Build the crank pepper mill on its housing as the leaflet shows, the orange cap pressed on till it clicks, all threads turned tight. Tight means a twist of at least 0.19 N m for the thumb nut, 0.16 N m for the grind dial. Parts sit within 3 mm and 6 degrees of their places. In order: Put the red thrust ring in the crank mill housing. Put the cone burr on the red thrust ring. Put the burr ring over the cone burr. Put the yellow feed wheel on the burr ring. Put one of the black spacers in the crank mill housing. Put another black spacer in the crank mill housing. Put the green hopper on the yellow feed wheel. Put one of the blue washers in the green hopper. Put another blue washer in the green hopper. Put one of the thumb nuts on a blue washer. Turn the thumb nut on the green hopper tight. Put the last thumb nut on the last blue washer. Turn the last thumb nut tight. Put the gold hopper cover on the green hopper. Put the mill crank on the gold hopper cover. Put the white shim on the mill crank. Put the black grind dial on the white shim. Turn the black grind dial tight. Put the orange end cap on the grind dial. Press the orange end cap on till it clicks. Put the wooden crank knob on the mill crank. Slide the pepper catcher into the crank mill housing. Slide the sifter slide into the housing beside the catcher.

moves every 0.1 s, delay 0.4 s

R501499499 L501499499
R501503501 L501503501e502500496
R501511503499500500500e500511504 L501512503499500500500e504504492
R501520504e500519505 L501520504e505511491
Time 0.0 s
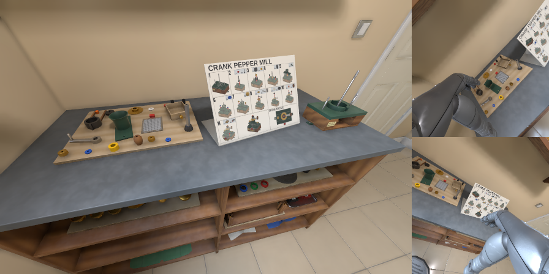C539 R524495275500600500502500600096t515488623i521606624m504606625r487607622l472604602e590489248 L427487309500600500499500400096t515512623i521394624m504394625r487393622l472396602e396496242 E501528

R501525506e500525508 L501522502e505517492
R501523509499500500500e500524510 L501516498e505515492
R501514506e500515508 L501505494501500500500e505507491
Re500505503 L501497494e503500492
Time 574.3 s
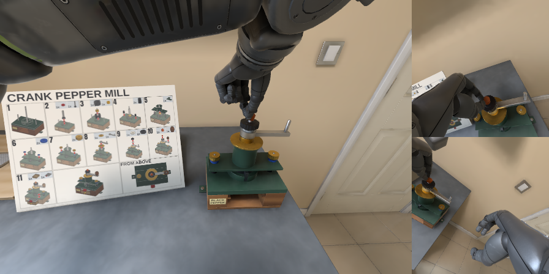C532 R581518294500600500500500600035t515521624i523572625m506572626r490540566l479539560e626525238 L523533321518597516530510405000t514454622i516442624m507455563r490458556l478458551e445505274 E500517

Lt500516502i499492501m500501503r500501503l500501505
Lt500507500m500500502r500500502l501501503
Lt500502500i500499500r500500502l500500502
hold
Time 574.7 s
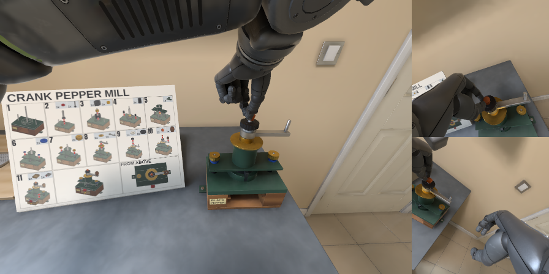C532 R581518294500600500500500600035t515521624i523572625m506572626r490540566l479539560e626525238 L523533321518597516530510405000t514460623i516439625m507455567r490458559l479460554e445505274 E500517

L499494499m499500502r500500502
L501488499r500501501
L501481498500501500500
L500478498m500500502
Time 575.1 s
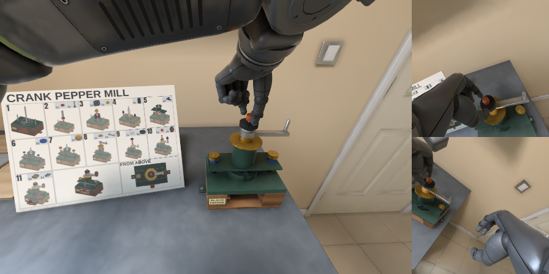C532 R581518294500600500500500600035t515521624i523572625m506572626r490540566l479539560e626525239 L523534321518597516529510405016t515474624i515432626m507456572r490459565l479461559e445505274 E500517

L499482499
hold
hold
hold
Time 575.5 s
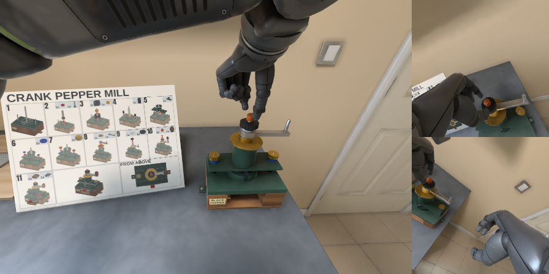C532 R581518294500600500500500600035t515521624i523572625m506572626r490540566l479539560e626525238 L524530321518597516529510405015t515474624i515432626m506456573r490460566l478461560e446504273 E500517

hold
hold
Lt508496500i500494500m500500502
Lt532482496i499473498m499498519r500503508l500501502
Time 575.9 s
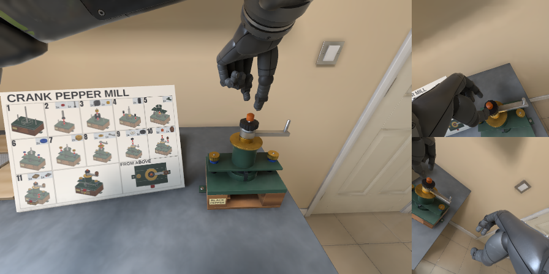C532 R581518294500600500500500600035t515521624i523572625m506572626r490540566l479539560e626525238 L524526321518597515529510405015t515474624i515432626m506456574r490460566l478461560e447503272 E500517

Lt548463482i504449490m497464548r498485541l499498521
Lt544447466i508438476m497411539r493438553l491471543
Lt516442456i509451473m499394505r493402528l482427530
Lt493454463i508475482r494409491l482421504
Lt487475480i505490490r498450476l487446484
Lt494492494m501493493l498480486
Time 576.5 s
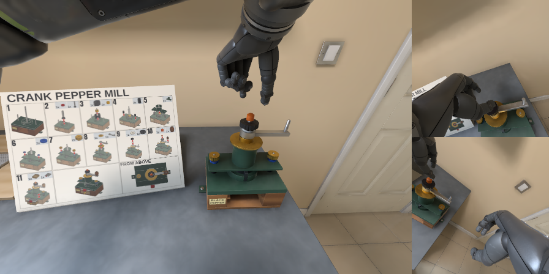C532 R581518294500600500500500600035t515521624i523572625m506572626r490540566l479539560e626525239 L524526321518597516529510405018t555451616i516394622m504442612r489458592l478462572e447503272 E500517

Lt495498500r500496495l500494494
L499503500502501502500t496499501r500498498
L500509503505502504500t497498500m500500499r500499499
L502517506509505507500m500499499
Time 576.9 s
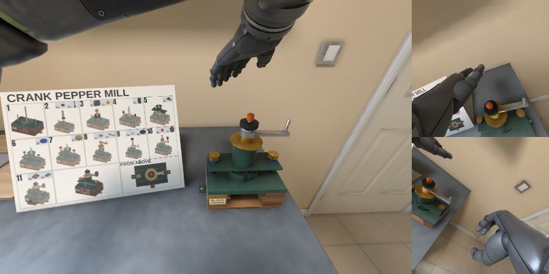C532 R581518294500600500500500600035t515521624i523572625m506572626r490540566l479539560e626525238 L524526321518597516529510405031t559398574i526357598m504348603r482358600l460381589e447503272 E500517

L504522508512507509500m500500499
L504525510513507510500t497499500e502503502
L504526510514507510500t495498500m500501501
L504526510514507510500t498499500
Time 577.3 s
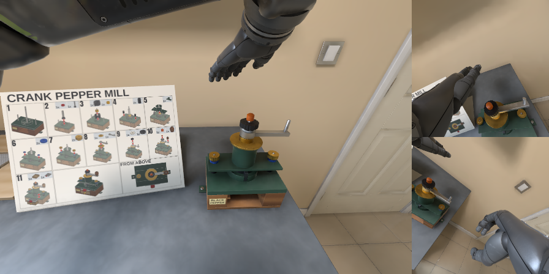C532 R581518294500600500500500600035t515521624i523572625m506572626r490540566l479539560e626525239 L524528322515597519526515405030t556397575i527356596m504347602r482355597l460378585e447503273 E500517

L504526509513507510500t502500500
L502526507510506508500
L501525504506504505500
L500520501e504504504
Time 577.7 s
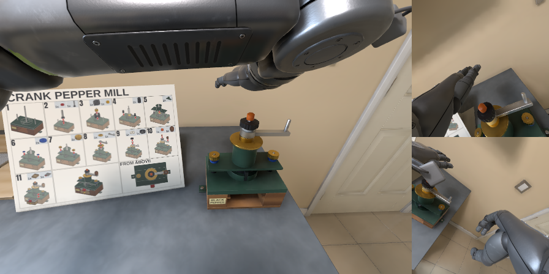C532 R581518294500600500500500600035t515521624i523572625m506572626r490540566l479539560e626525238 L525537326506594533515532407029t554396575i527356596m504347602r482355597l460378585e447504273 E500517

L499515500
L499510499
L499510500
L499509500
